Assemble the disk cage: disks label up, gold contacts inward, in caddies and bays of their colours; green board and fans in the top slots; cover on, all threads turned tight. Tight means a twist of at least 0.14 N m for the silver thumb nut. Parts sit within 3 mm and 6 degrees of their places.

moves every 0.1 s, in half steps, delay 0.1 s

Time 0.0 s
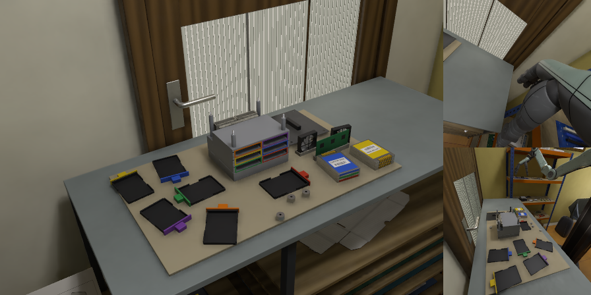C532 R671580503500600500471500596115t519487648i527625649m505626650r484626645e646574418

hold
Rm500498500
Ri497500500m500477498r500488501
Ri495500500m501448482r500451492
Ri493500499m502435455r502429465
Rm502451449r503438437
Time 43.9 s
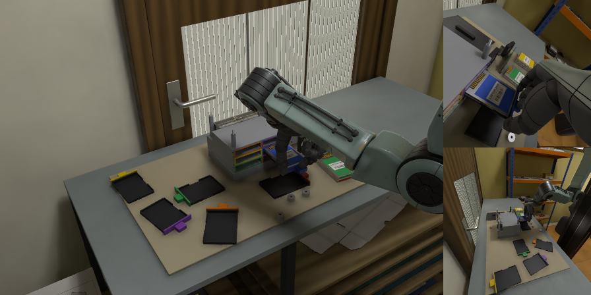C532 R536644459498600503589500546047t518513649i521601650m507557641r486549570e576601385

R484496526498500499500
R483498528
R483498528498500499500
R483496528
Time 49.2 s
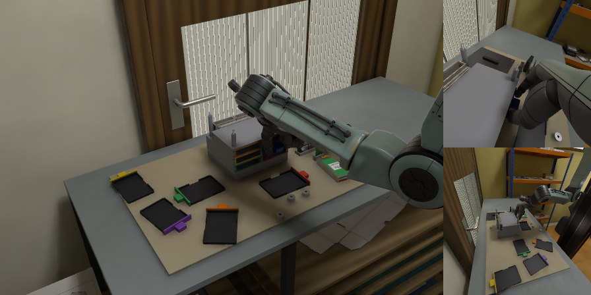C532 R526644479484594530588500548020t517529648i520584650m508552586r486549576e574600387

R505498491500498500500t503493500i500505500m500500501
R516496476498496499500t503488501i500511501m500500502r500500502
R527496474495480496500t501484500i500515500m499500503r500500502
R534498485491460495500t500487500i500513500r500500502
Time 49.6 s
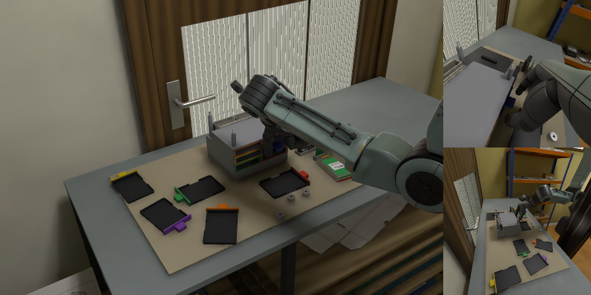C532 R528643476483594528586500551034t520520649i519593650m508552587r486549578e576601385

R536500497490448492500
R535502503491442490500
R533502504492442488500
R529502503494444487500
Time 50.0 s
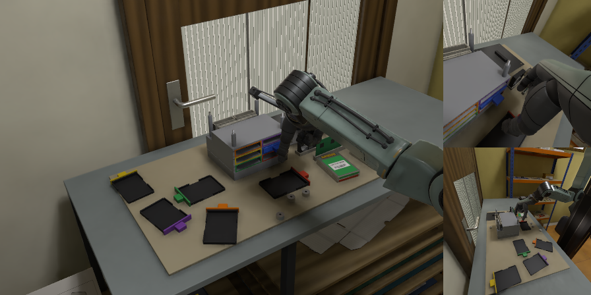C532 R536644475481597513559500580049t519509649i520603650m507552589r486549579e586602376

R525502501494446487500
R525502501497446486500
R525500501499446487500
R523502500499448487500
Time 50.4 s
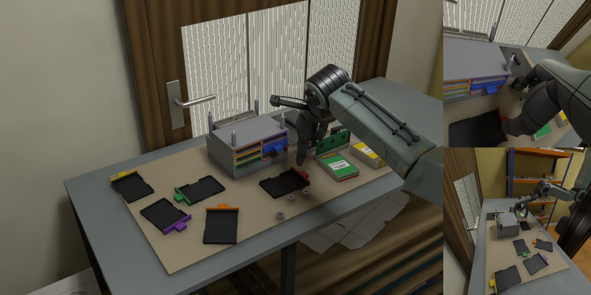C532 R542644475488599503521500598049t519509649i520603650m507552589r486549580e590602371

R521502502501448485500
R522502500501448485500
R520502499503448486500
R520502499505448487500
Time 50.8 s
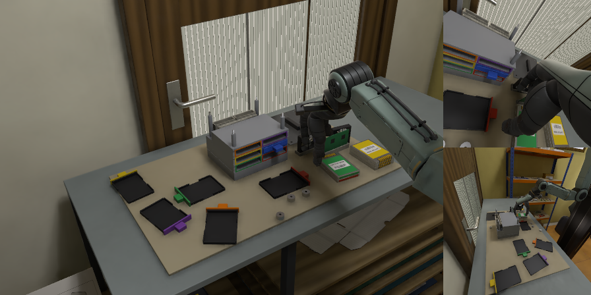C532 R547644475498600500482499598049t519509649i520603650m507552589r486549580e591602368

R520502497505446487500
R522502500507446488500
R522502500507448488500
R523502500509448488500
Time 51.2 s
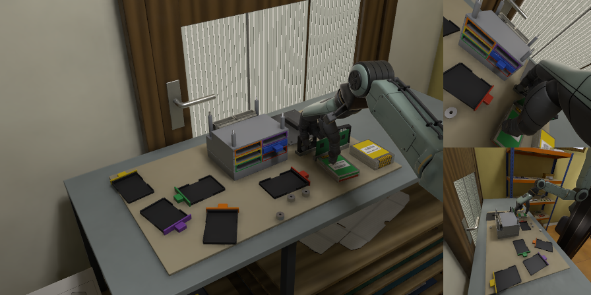C532 R552645474506600506444499583049t519509649i520603650m507552589r486549580e591602367

R527502502510448491500
R532504501510450491500
R535504505510450491500
R538502506512448492500
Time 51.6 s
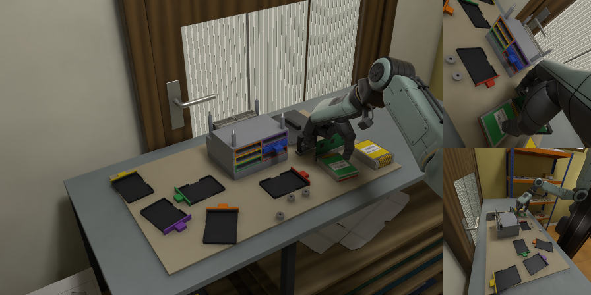C532 R558645475509598517417498555049t519509649i520603650m507552589r486549580e589602368

R544500508513446494500
R550504511512446496500
R553502514514446497500
R560502517514444497500
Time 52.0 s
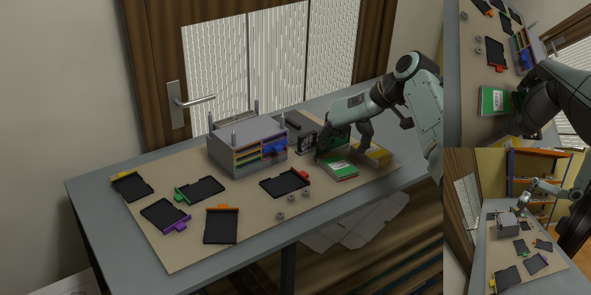C532 R567645478503595530401497517049t519509649i520603650m507552589r486549580e589602374

R566502519513442499500
R569504520513442501500
R570504523513444501500
R560502521510454502500
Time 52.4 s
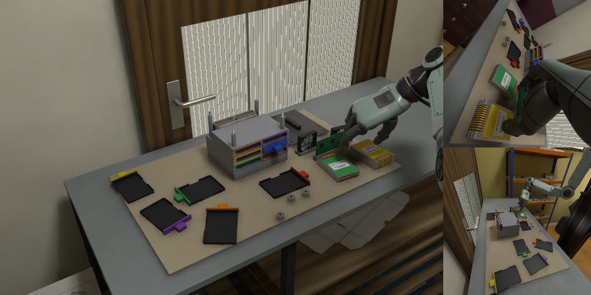C532 R581646482487591539404497473049t519509649i520603650m507552589r486549580e592601388

R544502515506468500500
R525502507503482499500
R510500502
hold
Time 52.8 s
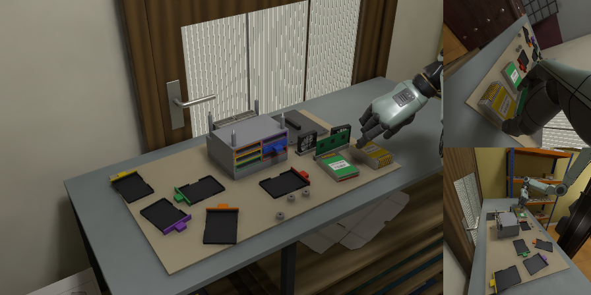C532 R589646485477589540411498453049t519509649i520603650m507552589r486549580e598598400

hold
R500500500500500500500
hold
hold
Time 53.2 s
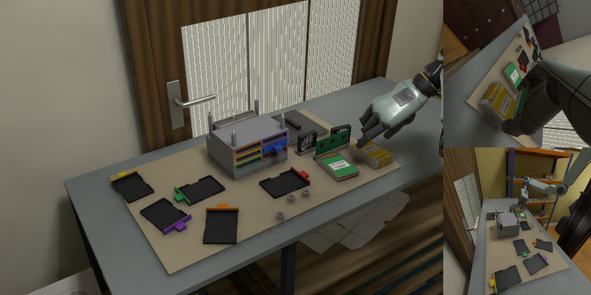C532 R589646485477589540411498454049t519509649i520603650m507552589r486549580e598598400

R496516499
R496532499
R498536499
R500528500
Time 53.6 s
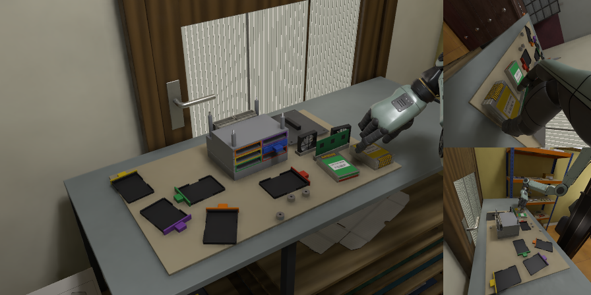C532 R589650485477589539411498454049t519509649i520603650m507552589r486549580e598598400

R500516500
hold
hold
hold
Rt500505500i500496500
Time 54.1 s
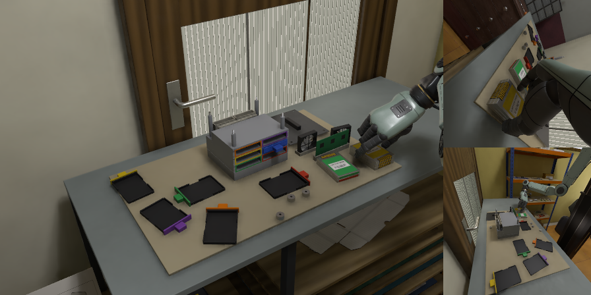C532 R589653485477589540411498454049t519509649i520603650m507552589r486549580e598598400

Rt500507500i500495500
Ri500495500
Rt500505500i500495500
Rt500504500i500495500
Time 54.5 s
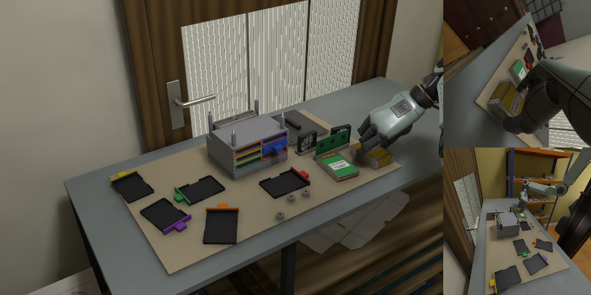C532 R589653485477589540411498454041t520515649i520598650m507552589r486549580e598598400

Rt500501500i500499500
Rt500507500i500493500m501500499r500500499
Rt501514499i502486499m501500496r500500496
Rt501519498i502481498
Rm500500496r500500496
Rt501520497i502481497m500500496r500500497
Rm500500496r500500497
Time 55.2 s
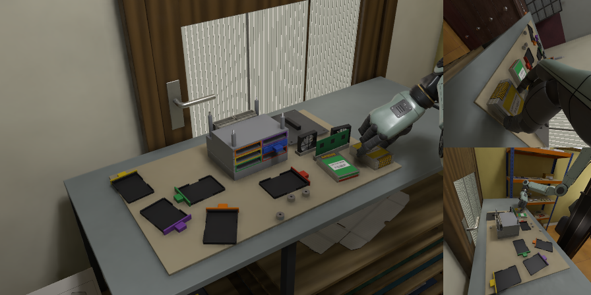C532 R589653485477589540411498454038t519517649i520596650m508552585r486549576e598598400

Rm500500496r500501497
Rm500500496r500501497
hold
R498490499m500500496r500501497
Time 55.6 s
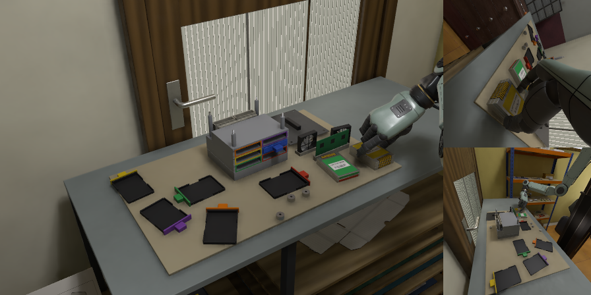C532 R589653485477589540411498454038t519517649i520596650m508552580r486550572e598598400

R494472498
R475468488
R442480471m500502499r500501498
R412490455500498500500
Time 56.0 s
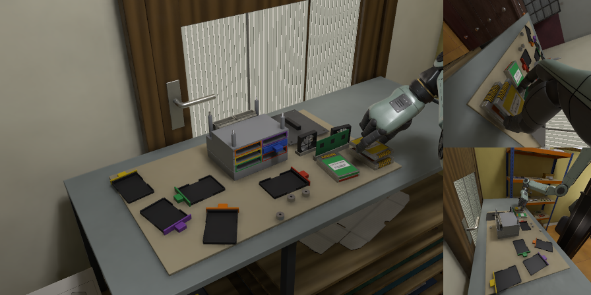C532 R586649484477589540411498454038t519517649i520596650m508552577r486551569e597599398

R392494446503498499500
R381496441
R379498442502496501500
R382496444
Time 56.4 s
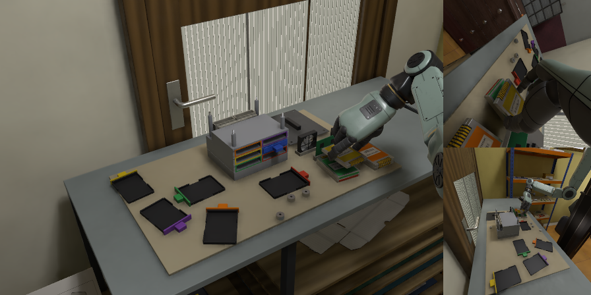C532 R564647473479589540412500453039t519517649i520596650m508554576r486551567e590602384

R383496446503496503500
R385496449
R388496451501498503500
R392496452501496503500
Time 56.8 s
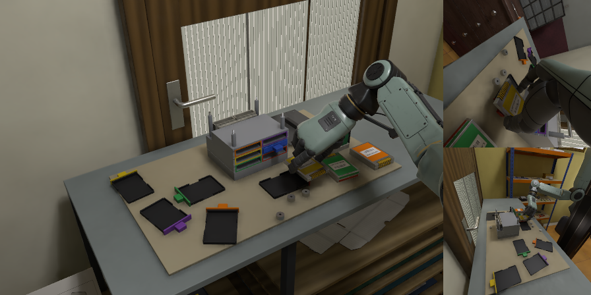C532 R538647461478589541413501451039t519517649i520596650m508554576r486551567e589602372

R392494456503496503500
R392494458503496503500
R386494462502496501500
R379496468502494501500
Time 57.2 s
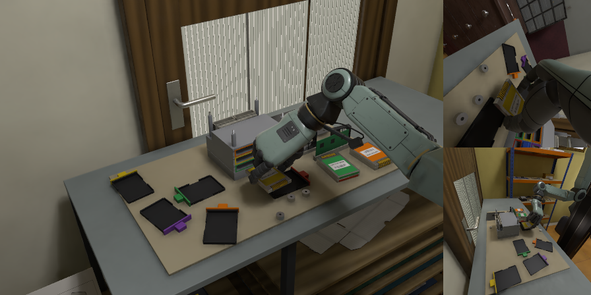C532 R514645451477588542414502449039t519517649i520596650m508554576r486551567e590602371

R372498481503494503500
R368504496503496503500
R372506511501496503500
R379508520501496503500t502519497
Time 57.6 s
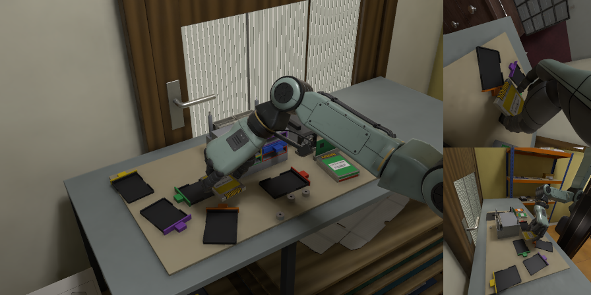C532 R487646447477587543415504447039t519517649i520596650m508554576r486551567e582602380

R387510527502496501500
R392512531
R396512537501498503500
R399512540503496503500
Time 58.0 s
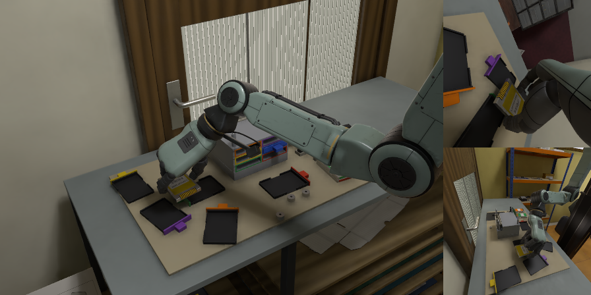C532 R462648452476587543417505445039t520517649i520596650m508554576r486551567e565597393

R408512539
R419510537502498501500
R431508534
R446506529
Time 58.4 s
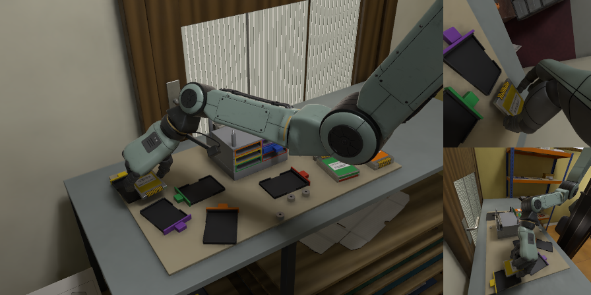C532 R442651460475586544418505443039t520517649i520596650m508554576r486551567e547588405

R464504521
R485500511
hold
hold
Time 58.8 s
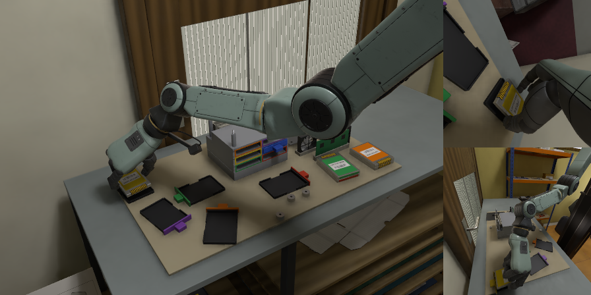C532 R433652464475586544418505443039t520517649i520596650m508554576r486551567e538581410

hold
hold
hold
R499500502
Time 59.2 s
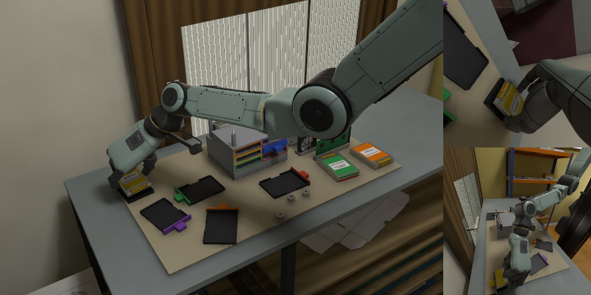C532 R433652464475586544418505443039t520517649i520596650m508554576r486551567e538581410

hold
hold
R500500500
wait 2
R503504499
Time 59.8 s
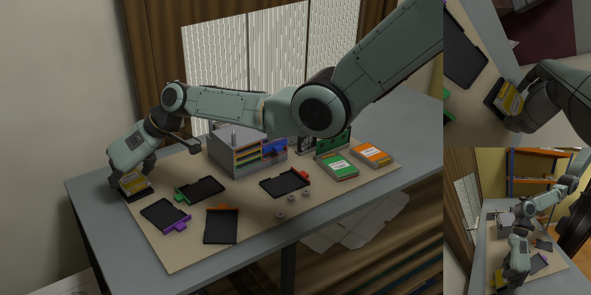C532 R433653464475586544418505443039t520517649i520596650m508554576r486551567e538581411

R503510499502498501500
R503514499
R501512498
R499506497
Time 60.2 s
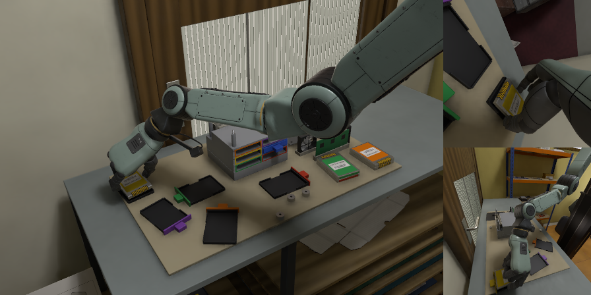C532 R434655464474586545418505443039t520517649i520596650m508554576r486551567e538581411

R500502494
R500500494499500497500
R500502496495500496500
R498502499493500497500
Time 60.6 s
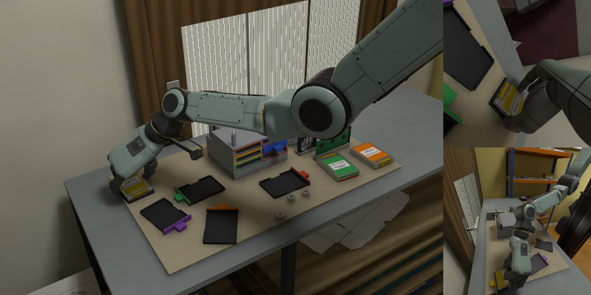C532 R434656463475586544418506443039t520517649i520596650m508554576r486551567e538581410

R499502502493500497500
R501502503494500500500
R502504501494500504500
R502504501495500507500
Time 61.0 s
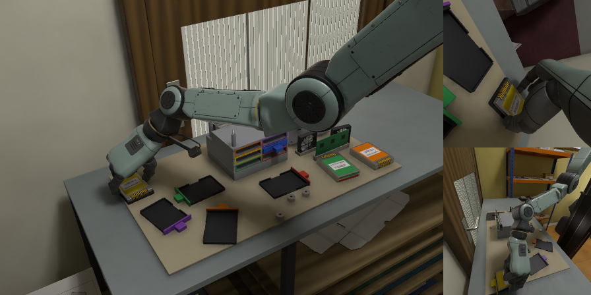C532 R433656463476589540418504442039t520517649i520596650m508554576r486551567e536578413

R501504503495500507500
hold
hold
hold
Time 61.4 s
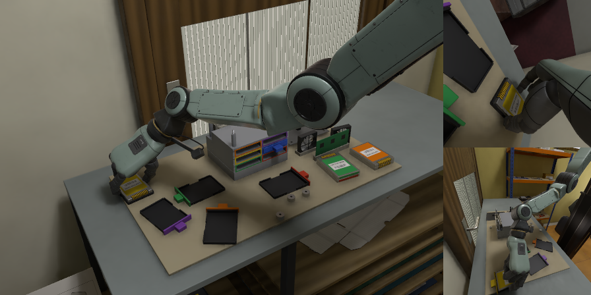C532 R433657463473589537418499442039t520517648i520596650m508554576r486551567e536578414

R500506500499506502500
R502506501499514502500
R502506501498524499500
R502504501498532499500
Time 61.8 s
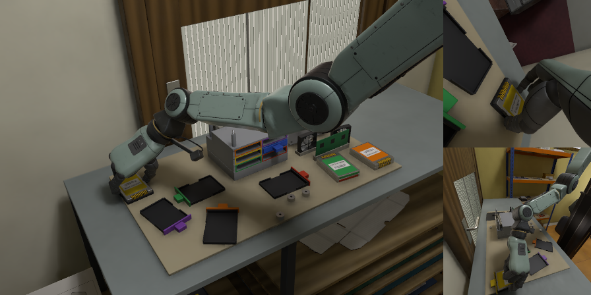C532 R433657463474589539415499447039t518517648i520596650m508554576r486551567e537580412

R504504501499538502500
R504504500499542502500t505519498
R504504501500542500500
R502504501500542500500
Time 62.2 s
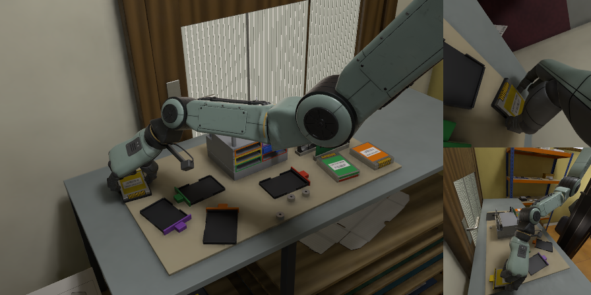C532 R434657464486589543404498472038t516518648i520596650m508554576r486551567e539583406

R503504503502540501500t507518498i501480498
R501504503500540500500
R503504503500540500500
R504504501500540500500
